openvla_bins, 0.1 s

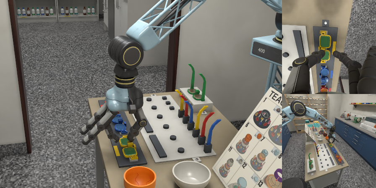R -56 133 1098, -4 92 40, -97 6 -23, 24, tips 0 -25 176, 30 123 159, 0 23 178, -30 123 158. Base. Camera 630, 3 -91 -41

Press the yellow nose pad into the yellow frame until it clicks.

127 131 129 128 128 128 40 128 128 128 128 128 128 128 128 128 128 128 128 128 128 128
